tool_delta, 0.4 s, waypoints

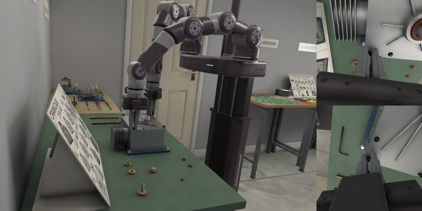R -12 311 1159, 1 100 0, -63 1 -77, 8. L -74 313 940, 0 100 0, 97 0 26, 9. Base. Camera 426, 2 23 97, 100 -8 0

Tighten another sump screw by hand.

R500500501500500603492 L501501500500500603492 B500500500
